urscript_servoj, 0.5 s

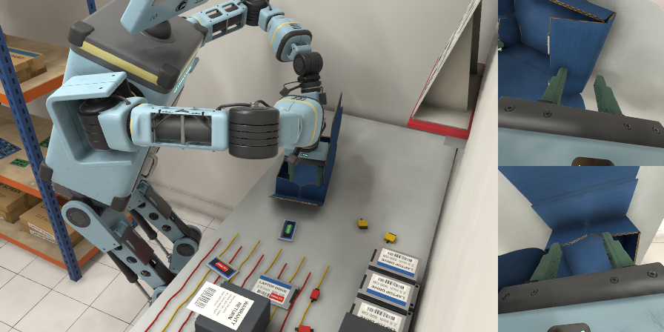R joints 124 16 -113 94 96 -62 -5, 495 -22 71, 4 11 -99, -99 15 -3, 65. L joints 132 51 -122 108 101 -44 44, 518 201 104, 19 -39 -90, 14 92 -36, 44. Torso joints 418. Base. Camera 477 -1034 806, -11 82 -57, 99 14 -1
servoj([2.1563, 0.2734, -1.9713, 1.6421, 1.6721, -1.0892, -0.0933]) # right
rq_move(104) # right
servoj([2.3050, 0.8891, -2.1314, 1.8875, 1.7572, -0.7645, 0.7687]) # left
rq_move(153) # left
set_torso([0.418])
set_base([0.000, 0.000, 0.0000])

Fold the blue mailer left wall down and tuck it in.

servoj([2.1328, 0.2663, -1.9722, 1.6198, 1.6899, -1.0875, -0.1190]) # right
rq_move(105) # right
servoj([2.2811, 0.8655, -2.1669, 1.9138, 1.5952, -0.6806, 0.9037]) # left
rq_move(146) # left
